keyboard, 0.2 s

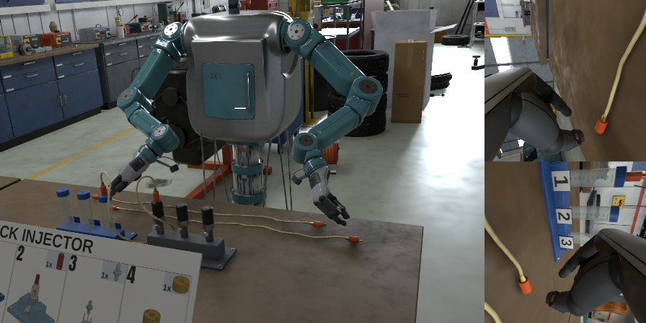R -418 563 1357, -67 71 23, -37 -5 -93, 14, tips 16 26 124, 15 67 125, 6 43 74. L 230 565 1110, 65 70 -27, 35 4 94, 13, tips 15 -27 124, 15 -67 126, 7 -44 74. Base. Camera 630, -2 34 94, 100 5 0

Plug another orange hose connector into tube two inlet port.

R> a1 f8 i1 L> d2 f8 w1 l1 x1
